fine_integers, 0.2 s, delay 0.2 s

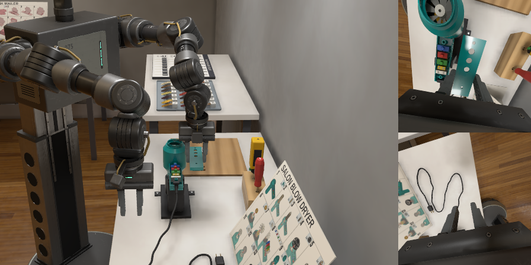R 669 -366 251, 0 0 -100, -78 -62 0, 29. L 599 14 208, -2 3 -100, 80 60 0, 41. Base. Camera 1314 -1043 900, -50 75 -43, 82 56 2
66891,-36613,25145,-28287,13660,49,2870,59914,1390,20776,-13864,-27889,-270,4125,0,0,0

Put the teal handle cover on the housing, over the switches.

66907,-36649,25107,-28284,13658,45,2870,55855,-3862,19632,-13272,-27833,-495,3549,0,0,-3
